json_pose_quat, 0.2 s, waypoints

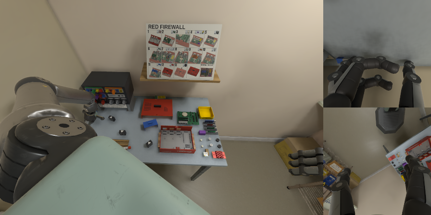R 384 -270 1329, 0 0 -100, 0 100 0, 126, tips 0 -75 145, 23 74 147, 0 74 147, -23 74 147. L 234 795 881, -16 44 -88, -93 -37 -2, 119, tips 0 77 145, 23 22 98, 0 -60 147, -23 23 103. Base. Camera 117 45 1655, 53 36 -76, 56 -83 0
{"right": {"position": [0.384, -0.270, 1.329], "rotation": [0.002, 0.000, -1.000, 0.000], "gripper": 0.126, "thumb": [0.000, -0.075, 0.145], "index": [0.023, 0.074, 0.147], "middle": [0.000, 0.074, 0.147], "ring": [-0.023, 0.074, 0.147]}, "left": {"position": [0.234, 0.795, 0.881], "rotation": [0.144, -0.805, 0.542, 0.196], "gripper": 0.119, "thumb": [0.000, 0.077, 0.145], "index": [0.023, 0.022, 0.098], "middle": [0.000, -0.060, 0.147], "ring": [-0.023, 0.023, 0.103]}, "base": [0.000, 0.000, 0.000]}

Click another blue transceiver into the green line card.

{"left": {"position": [0.225, 0.779, 0.880], "rotation": [0.136, -0.803, 0.545, 0.201], "gripper": 0.114, "middle": [0.000, -0.053, 0.147], "ring": [-0.023, 0.022, 0.098]}}
